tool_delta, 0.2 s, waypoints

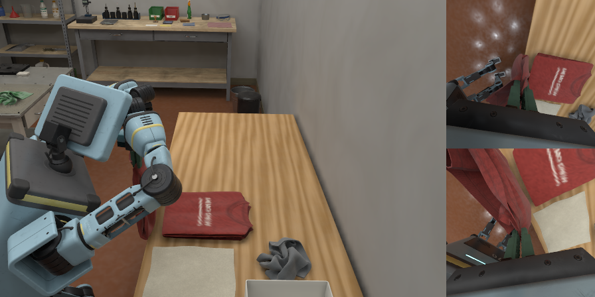R -285 713 1135, -1 100 0, 98 1 -22, 6. L -289 739 1330, 0 100 0, 100 0 -4, 5. Base. Camera 1041, 1 49 87, 100 -2 0

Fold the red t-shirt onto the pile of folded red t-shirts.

R501500500500500500499 L501500500500500500495 B499498500
